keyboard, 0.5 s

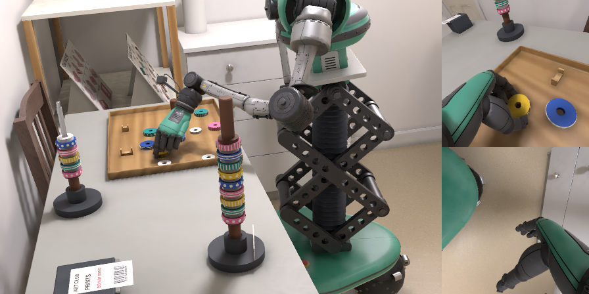R 286 942 2113, 69 70 -18, -59 68 43, 96, tips 15 -12 123, 21 106 124, 4 106 125, -13 107 122, -28 104 102. L -224 681 1509, -33 93 13, 37 0 93, 27, tips 16 -17 124, 15 -76 126, 6 -43 75, -10 -40 66, -22 -39 59. Base. Camera 1460, -3 41 91, 100 7 0

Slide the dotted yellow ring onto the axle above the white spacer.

L> a5 r31 s10 x16 thumb 0 -4 -1 index 1 6 -1 middle 0 0 -3 ring 0 0 -4 little 1 0 -3
